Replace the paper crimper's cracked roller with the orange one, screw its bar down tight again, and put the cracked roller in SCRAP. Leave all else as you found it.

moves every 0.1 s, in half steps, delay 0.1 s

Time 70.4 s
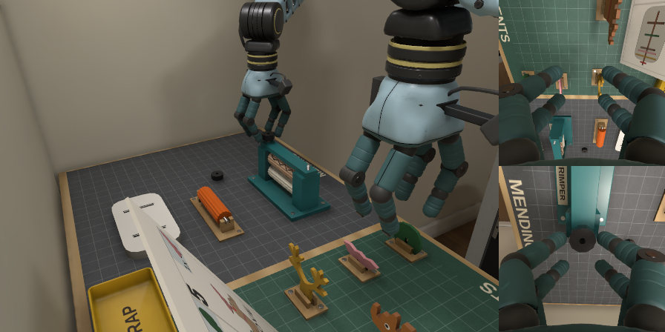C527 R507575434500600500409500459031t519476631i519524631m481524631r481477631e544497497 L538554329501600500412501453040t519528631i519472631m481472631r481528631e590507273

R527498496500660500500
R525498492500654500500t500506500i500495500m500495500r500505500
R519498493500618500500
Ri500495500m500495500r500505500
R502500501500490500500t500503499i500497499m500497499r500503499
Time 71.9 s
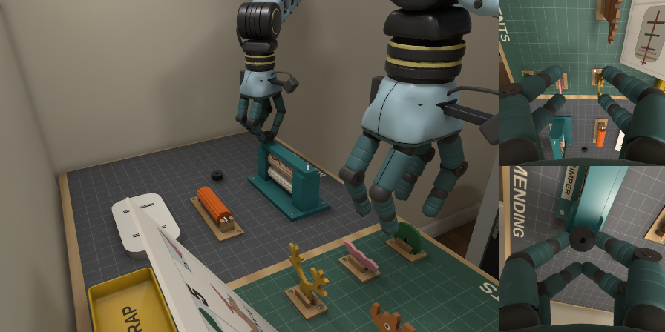C527 R505575433500600500439500421020t519482631i519519631m481506626r481494626e542496495 L538554329501600500412500453040t519528631i519472631m481472631r481528631e590506273

R500498474502340501500t500509497i500486495m500499500r500501500e477488478
R506498474500340500500t500508497i500487496m500501500r500499500
R512498476500340500500t500507498i500489497m500502501r500498501
R518498478500338500500t500506498i500491497m500504501r500496501
R522498482500338500500m500503501
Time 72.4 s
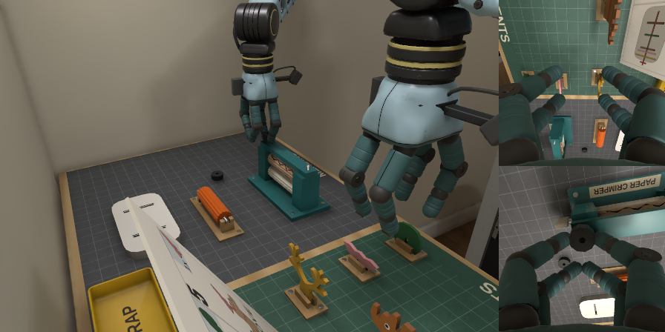C527 R504575428500600500543500410021t518482631i519519631m481508627r481492627e538494492 L538554329501600500412501453040t519528631i519472631m481472631r481528631e590507273

R526498488500340500500e491486492
R528500492500340500500t500507498i500489497m500499500r500501500e493484496
R528500497500340500500t500509498i500487496m500497499r500504499e496482502
R529500503500340500500t500510497i500486495m500496498r500505498e499484504
R528498510500340500500m500497499r500503499e502482510
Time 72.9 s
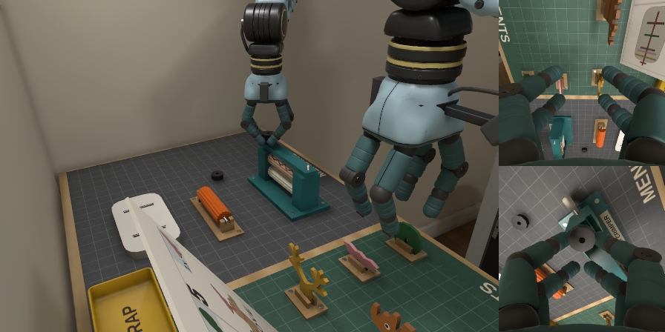C527 R509575425500600500600500497021t518482631i519519631m481509628r481491628e536492490 L538554329501600500412501453040t519528631i519472631m481472631r481528631e591506273

R524496515500348500500t500508497i500489496m500501500r500499500
R518484512500388500500t500507498i500491497m500503501r500497501
R511470509500436500500t500506498i500492497m500504501r500496501
R505472504
Ri500491497m500501501r500499501
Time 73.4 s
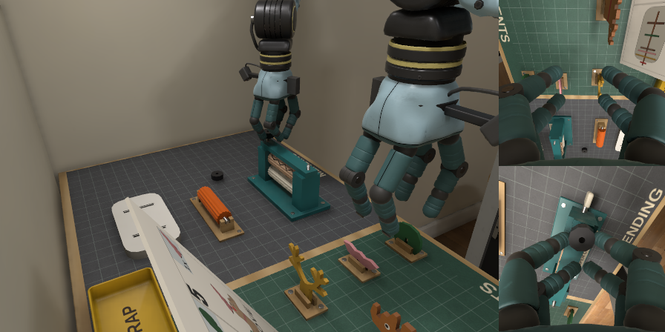C527 R513573427500600500565500576021t518482631i519519631m481510628r481491628e537488493 L538554329501600500412501453040t519528631i519472631m481472631r481528631e590507273

Rt500508497i500487496m500497499r500502499
Rt500510497i500485495m500494498r500505498
Rm500495498
Rt500509497r500503499
R500496503500508500500t500507498i500487496m500501501r500500501
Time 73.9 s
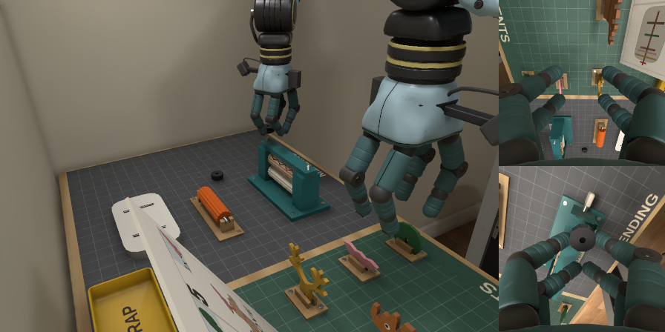C527 R513571427500600500562500579020t518483631i519519631m481507627r481493627e537487493 L538554329501600500412501453040t519528631i519472631m481472631r481528631e590507273

R484484507500548500500i500488496m500502501r500498501
R463472516500596500500t500506498i500489497
R439472530500634500500t500505498i500490497m500503501r500497501
R422482544500652500500t500505499i500491497m500503501r500497501e503496505
R413494555500658500500e500500500
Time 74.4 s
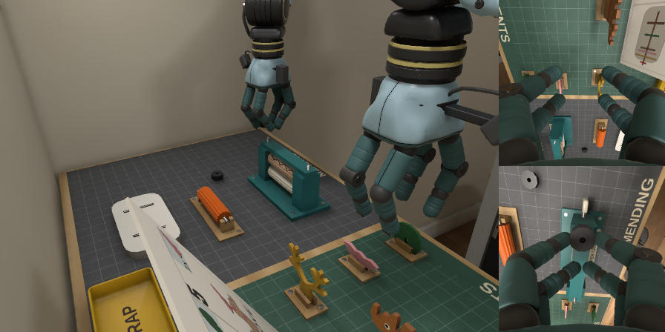C527 R508568429500600500588500548021t518482631i519520631m481509628r481491628e538487494 L538554329501600500412500453040t519528631i519472631m481472631r481528631e590507273

R409504563500660500500t500507498i500489496m500499500r500501500e502502501 L501500506
R414520566502660501500m500499500e500508497 L496504530
R421536567502660501500t500506498i500490497r500501500e496514492 L489508564
R435554563502660501500i500491497m500501500r500499500 L480514606
R447570558502660501500t500505498m500502500r500498500 L475520640e399556588
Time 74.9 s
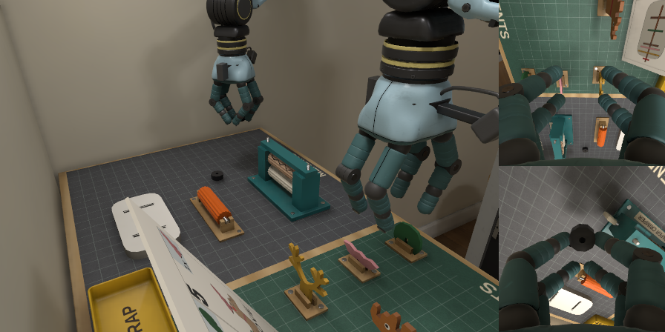C527 R490570440501600500583499444021t518482631i519519631m481510628r481491628e538488494 L538555332501600500412501453040t519528631i519472631m481472631r481528631e588509276

R465582549502660501500i500492498 L470522662e382536602
R478588542502660501500 L471524670e380524614
R493590533500660503500t500508498i500488496m500497499r500503499 L470524675e384508622
R503590528500652503500t500511497i500483494m500492497r500508497 L470524675e398504633
R507580519500614503500i500481493m500491497r500509497 L470524675e414502644
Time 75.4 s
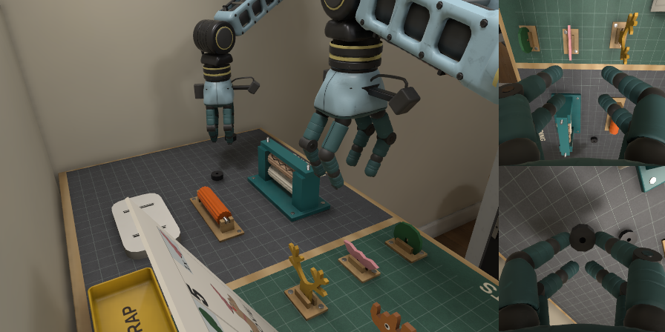C527 R482586450501600500488500401021t518482631i519520631m481511628r481489628e537495490 L532560363501600500412501453040t519528631i519472631m481472631r481528631e566518296

R508566512502568501500i500483494m500495498r500505498 L468524673
R506546505500532500500t500508497i500486495m500501500r500499500 L462530668
R504526501t500505498i500491497 L458534657
R503512497t500502499i500497499 L458536632503502503500
R503506497t500499500i500501500 L464532603
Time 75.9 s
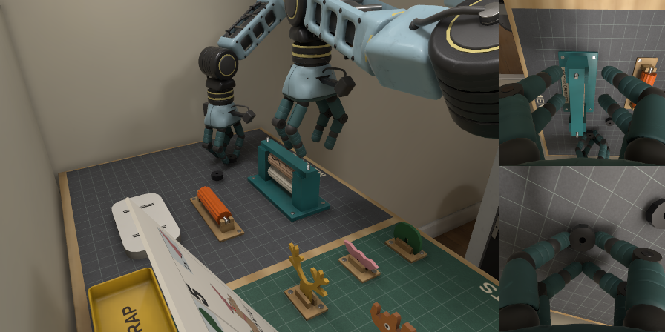C527 R483598453501600500441500419021t518482631i519519631m481508627r481493627e537501487 L524565397502600499412501453040t519528631i519472631m481472631r481528631e552517327

Rt500497500i500503500m500502500r500498500 L476522563
Rt500495500i500505500m500504500r500496500
Rt500492500i500507500m500512502r500488502 L495504509
Rt500492500i500508500m500513503r500487503
Rt500493500i500507500m500512503r500488503
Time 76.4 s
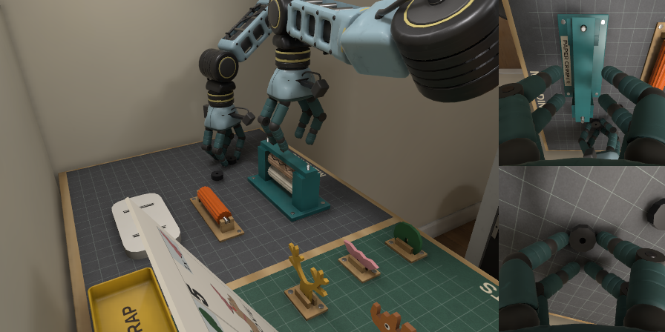C527 R483599453500600500440500420029t518478631i519524631m481512627r481488627e537502487 L519570410501600499411500454040t519528631i519472631m481472631r481528631e551515340

Ri500506500r500492502
Rm500505501
Rt500501500i500497500m500499500r500501500
Rt500509498i500485497m500488497r500512497
Rt500517495i500472491m500476491r500524491 L501500496
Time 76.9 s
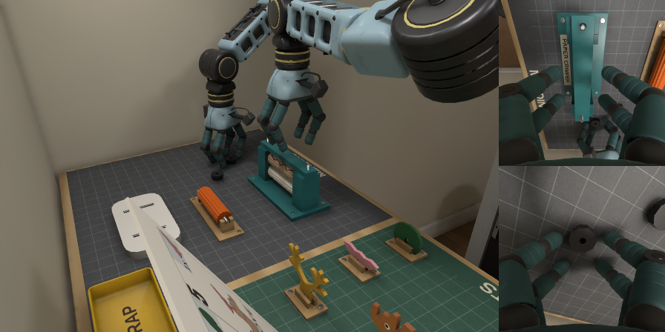C527 R483599453500600500440500420042t518472631i519530631m481524630r481477630e537502487 L519570410500600500411500454040t519528631i519472631m481472631r481528631e551515340

Rt500521493i500468487m500472487r500528487
Rt500495502i500507502m500512503r500488503
Rt500493503i500510503 L503498497
Rt500493503i500511504m500518506
Rt500494502i500506502
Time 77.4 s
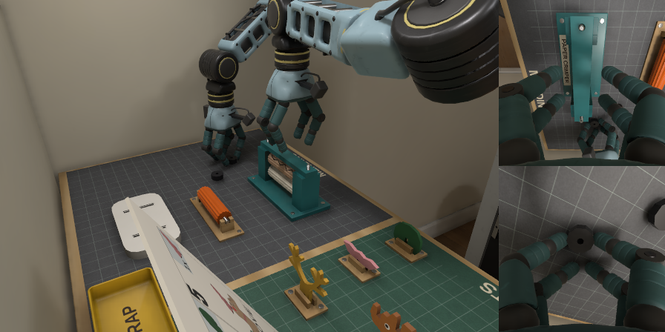C527 R483599453500600500440500420027t518478630i519521630m481516629r481484629e537502487 L519570410500600500411500454040t519528631i519472631m481472631r481528631e551515340

Ri500501501
Rt500496501 L501510498
L501532498
Ri500500499 L503548497
L503550497
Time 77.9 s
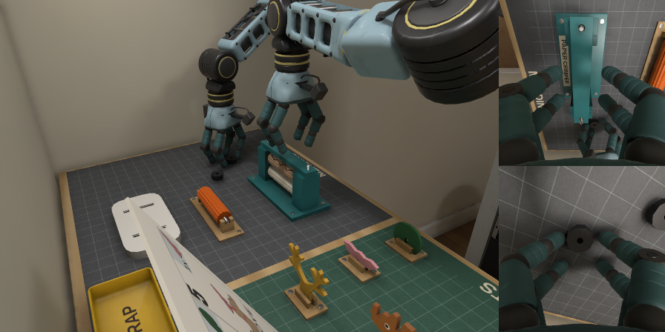C527 R483599453500600500440500420035t518474632i519526632m481525631r481475631e537502487 L519571410500600500411500454040t519528631i519472631m481472631r481528631e551516340

Rt501497500 L504542498
L503530500
hold
Rt500498500 L501508498
Lt500488500i500512500m500512500r500488500
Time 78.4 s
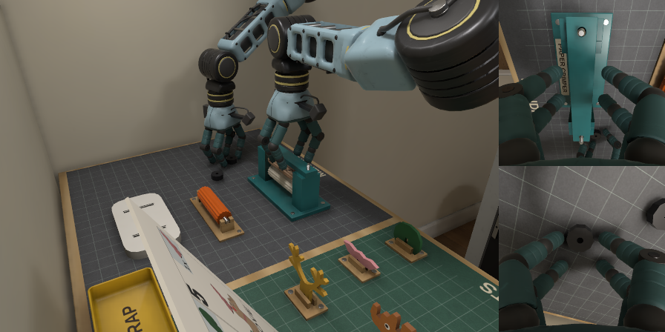C527 R483599453500600500440500420036t519473631i519526631m481525631r481475631e537502487 L519579410501600500411501454040t519528631i519472631m481472631r481528631e552518341

Rt500499500 L503500497
Lt500489500i500511500m500511500r500489500
Lt500492497i500512496m500512496r500488496
Rt499500500 L501498498t500481491i500529485m500529485r500471485
Lt500472484i500542472m500541472r500459473
